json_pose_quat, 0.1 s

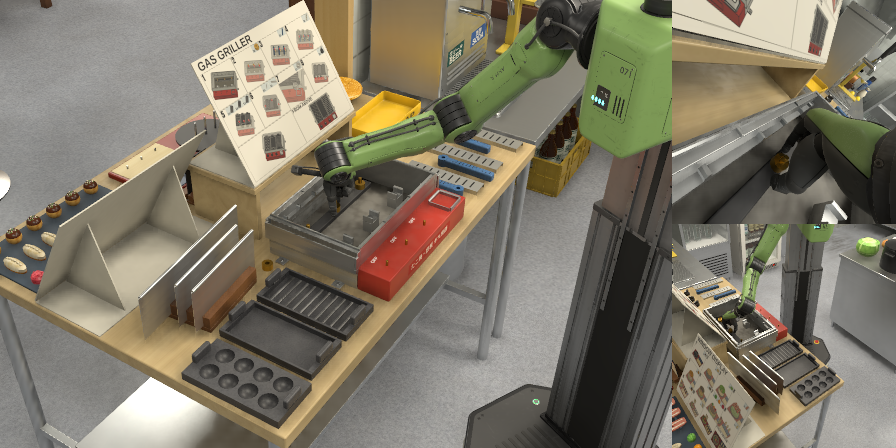R 361 -529 870, -2 -2 -100, -67 -74 2, 22, tips 15 21 124, 15 73 125, 7 43 74, -10 40 66. Base. Camera 1190 837 2008, -42 -68 -60, -85 52 0
{"arm": {"position": [0.361, -0.529, 0.870], "rotation": [0.011, 0.933, -0.359, -0.005], "gripper": 0.022, "thumb": [0.015, 0.021, 0.124], "index": [0.015, 0.073, 0.125], "middle": [0.007, 0.043, 0.074], "ring": [-0.010, 0.040, 0.066]}, "base": [0.000, 0.000, 0.000]}

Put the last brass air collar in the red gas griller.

{"arm": {"position": [0.361, -0.530, 0.872], "rotation": [0.012, 0.933, -0.359, -0.005], "gripper": 0.023, "thumb": [0.015, 0.019, 0.124], "index": [0.015, 0.075, 0.125]}}
